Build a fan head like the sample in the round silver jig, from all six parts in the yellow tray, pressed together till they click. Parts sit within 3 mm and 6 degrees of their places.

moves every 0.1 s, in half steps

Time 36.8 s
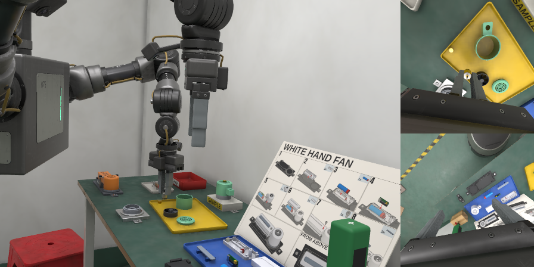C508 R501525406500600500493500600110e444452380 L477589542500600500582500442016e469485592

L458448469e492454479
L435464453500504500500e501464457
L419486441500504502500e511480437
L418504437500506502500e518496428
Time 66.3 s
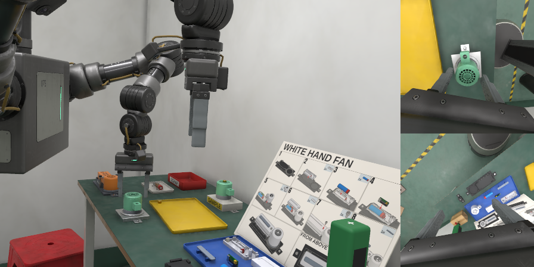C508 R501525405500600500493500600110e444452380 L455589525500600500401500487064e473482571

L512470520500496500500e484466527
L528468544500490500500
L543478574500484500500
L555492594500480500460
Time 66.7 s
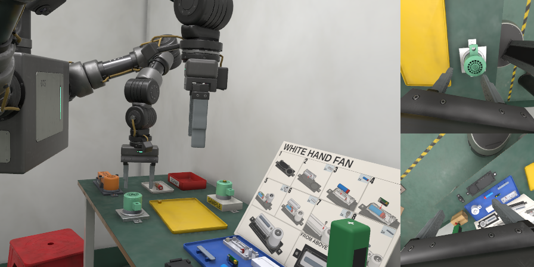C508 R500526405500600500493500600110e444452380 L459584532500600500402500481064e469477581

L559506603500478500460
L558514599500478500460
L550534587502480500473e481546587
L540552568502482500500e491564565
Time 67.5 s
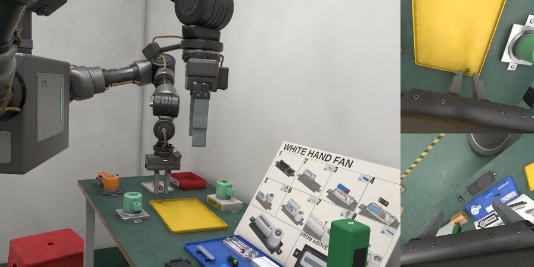C508 R501525406500600500493500600110e444452380 L473596557499600499408499462022e464491606

hold
hold
hold
L498518498
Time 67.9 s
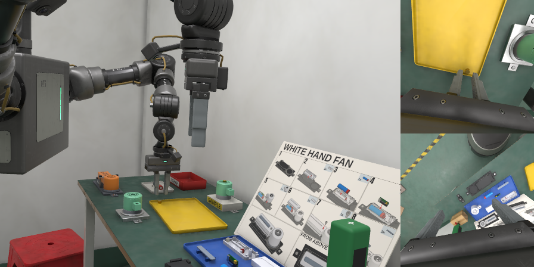C508 R501525406500600500493500600110e444452380 L473596556500600500408499462022e464491606

L496534499e508536501
L496540499e509548503
L500530500e505542505
L500516500e502524502
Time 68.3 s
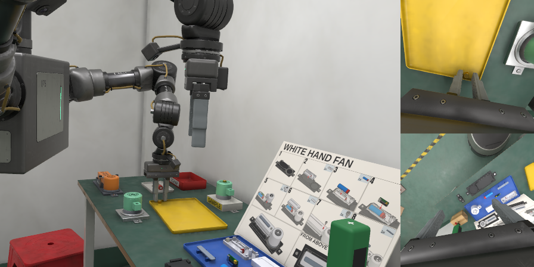C508 R501526406500600500493500600110e444452380 L473602556499600500408499462022e465498606

Le500510502
hold
L498500500500500500478
hold
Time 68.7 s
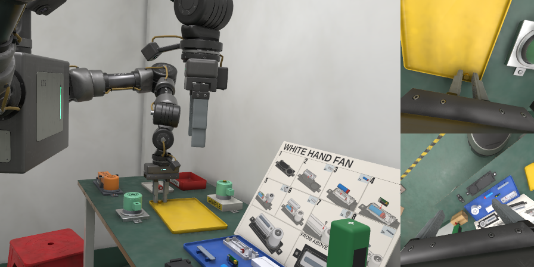C508 R501526405500600500493500600110e444451380 L473603556500600500408500462022e465499607

L500502500
hold
hold
hold
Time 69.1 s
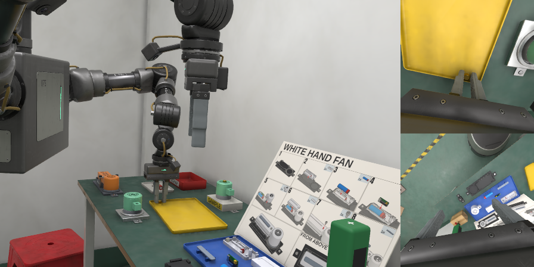C508 R501526406500600500493500600110e444451380 L473603556500600500408499462016e466499606

hold
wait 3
L500486500
L500470500
L500448498
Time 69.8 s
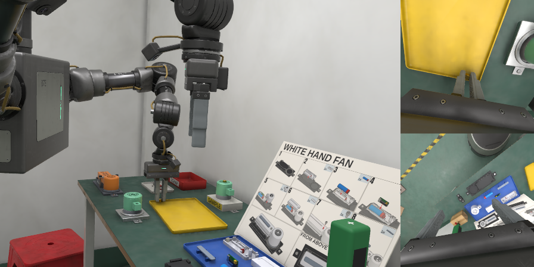C508 R501526406500600500493500600110e444451380 L473601556500600500408499462011e465498607

L497434494
L489422482
L480418465
L467436439
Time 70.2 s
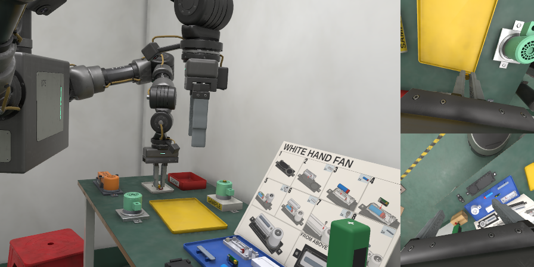C508 R501525406500600500493500600110e444451380 L471587553500600499408500462011e463487606

L456462421e523460423
L449486409
L449496407
L452502415
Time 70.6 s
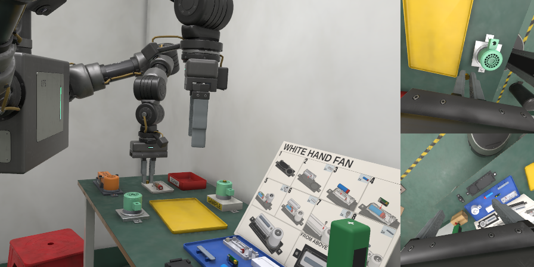C508 R501526405500600500493500600110e444452380 L462582537500600500408500462011e468482590

L456506424
L468508443
L479512461
L488508480
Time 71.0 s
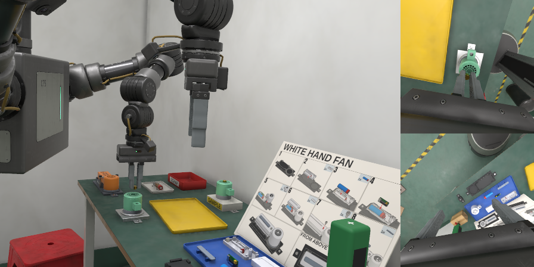C508 R501526405500600500493500600110e444452380 L456583525500600500408500462011e472483575

hold
L500500500
hold
hold
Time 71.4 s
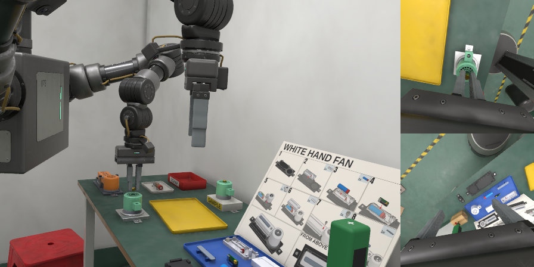C508 R501525406500600500493500600110e444452380 L455584524500600500408499462011e473484574

hold
L500506500
L500512502
L500516502
L500516500
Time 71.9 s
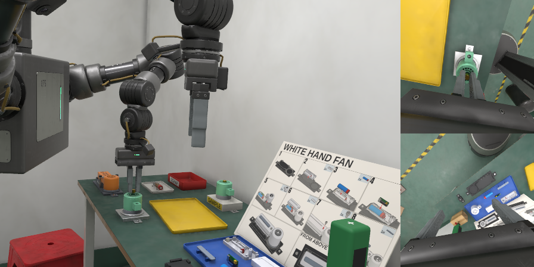C508 R501526406500600500493500600110e444452380 L455586524500600500408499462011e473485574

L500514500
L500510500
hold
hold
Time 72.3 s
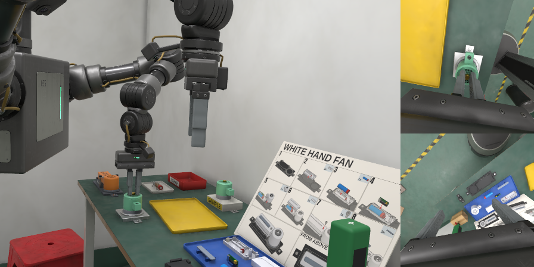C508 R501525405500600500493500600110e444452380 L455588524500600500408499462011e474487574

L500502500500500500511
hold
hold
hold
L498500500
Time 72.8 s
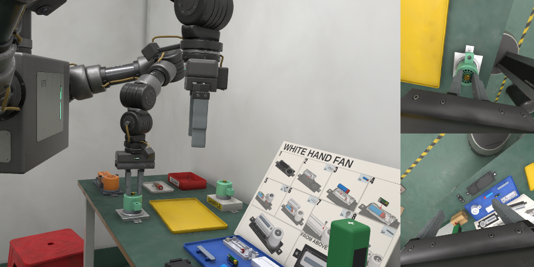C508 R501526406500600500493500600110e444452380 L455588524500600500408500462022e474487574

L497492505e496488503
L495484507e492478503
L497486507
hold
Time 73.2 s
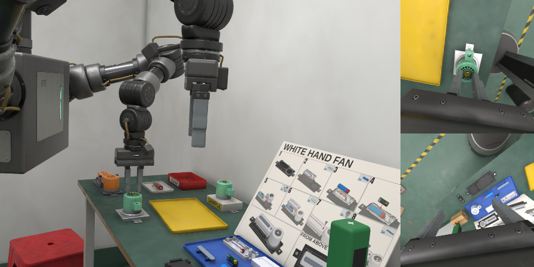C508 R501526406500600500493500600110e444452380 L455586525500600500408500462022e473484574

hold
hold
L500500500500500500484
hold
hold
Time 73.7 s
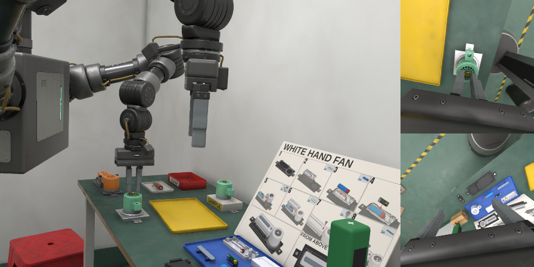C508 R501526406500600500493500600110e444452380 L455586525500600500408499462008e473484574

hold
L500502500
L500506500
L500510502
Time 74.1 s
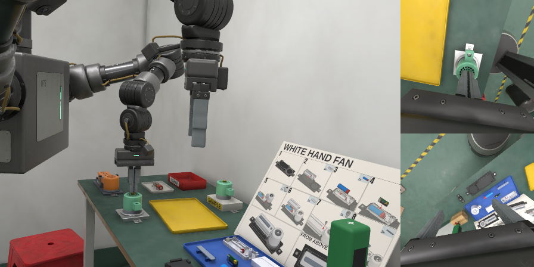C508 R501526406500600500493500600110e444452380 L455586525500600500408499462002e473485574

L500514502
L500520502
L500528502
L500528502
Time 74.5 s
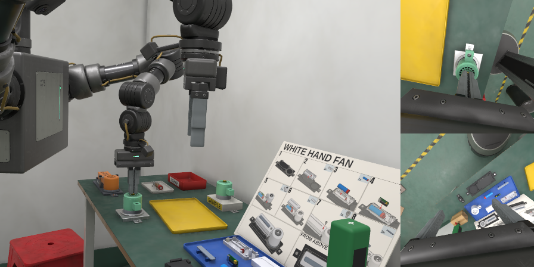C508 R500525405500600500493500600110e444451380 L455587525500600500408500462003e473486574

hold
L500528502
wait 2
L500512502
L500492502
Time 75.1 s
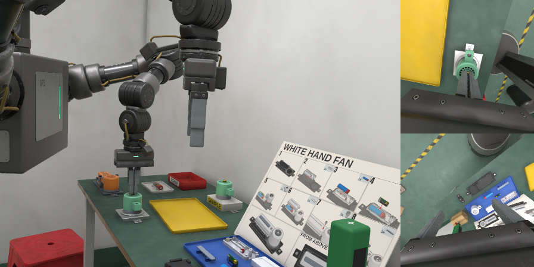C508 R500525405500600500493500600110e444452380 L455587525500600500408500462003e473486574

L500466502
L499438504500500500540
L493416519500500500540
L489412539500500500540
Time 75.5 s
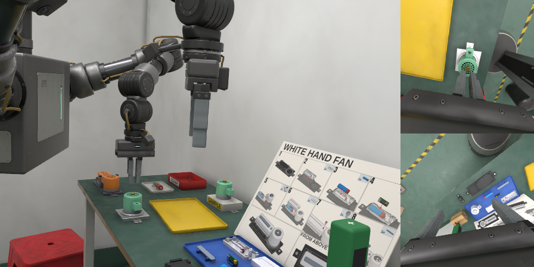C508 R501525405500600500493500600110e444452380 L455577527500600500408500462017e470477578

L486428561500500500540e450434576
L485450574500500500539e449448580
L486474561e450446551
L489486539500502502500e448424507
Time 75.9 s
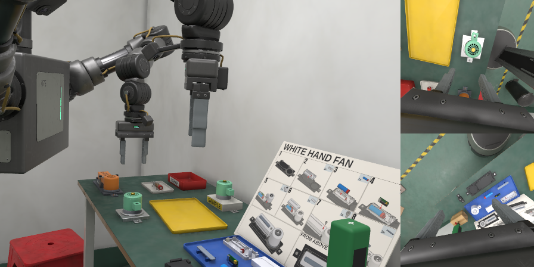C508 R501525406500600500493500600110e444452380 L452567537500600499408500462055e460466592

L487494521503502504500e431378441
L495490517502500502500e415364409
L502490514500498498500e435406430
Le468460471
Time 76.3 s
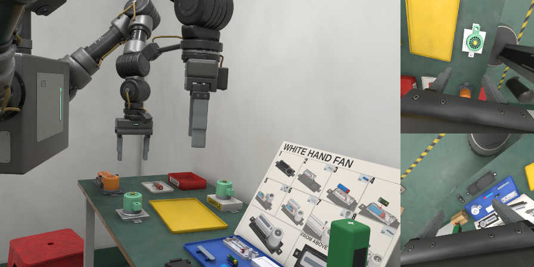C508 R500526405500600500493500600110e444452380 L451565542500600501407500462070e447444579

hold
hold
hold
hold
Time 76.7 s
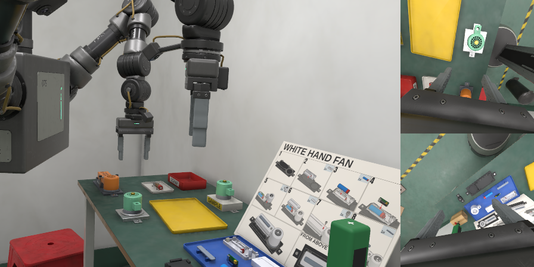C508 R501525406500600500493500600110e444451380 L451565543500600500408500462070e446443579

hold
L497498496e493492485
L500500498e493490483
hold
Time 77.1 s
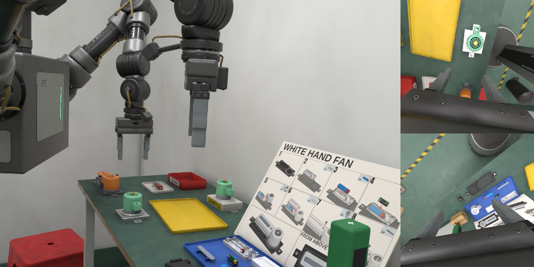C508 R501525406500600500493500600110e444452380 L451564542500600500407500462070e445442577

L500500500
hold
hold
hold
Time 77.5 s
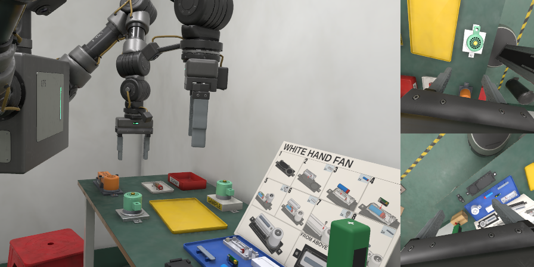C508 R501525406500600500493500600110e444452380 L451564542500600500407500462070e445442577

hold
hold
hold
hold
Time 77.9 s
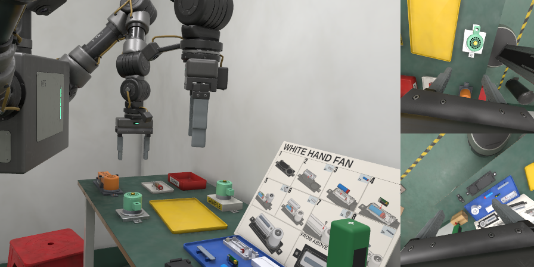C508 R501525405500600500493500600110e444452380 L451564542500600500407500462070e445442577

hold
hold
hold
hold
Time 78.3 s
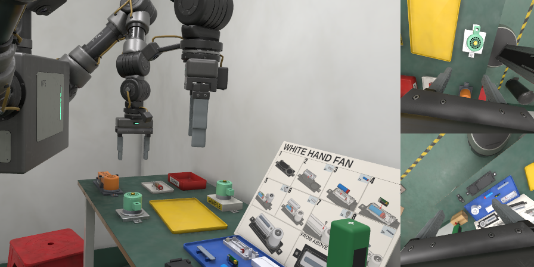C508 R501525406500600500493500600110e444452380 L451564542500600500407500462070e445442577

done
